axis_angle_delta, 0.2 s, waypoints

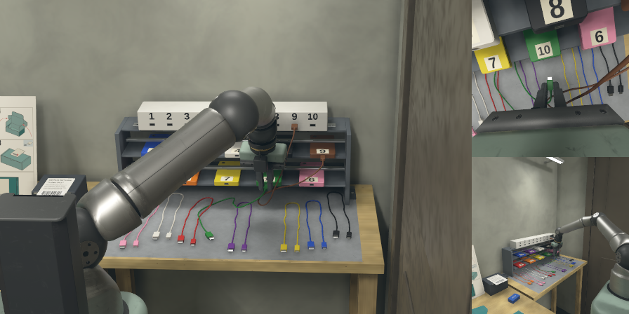R 671 -299 104, 24 -3 -97, -14 -99 0, 11. Camera -1126 -412 978, 91 9 -40, 9 -100 -3

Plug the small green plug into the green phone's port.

position: 1.6 -0.4 -1.1; rotation: 0.00 0.00 1.00 7.5; gripper: 0.0
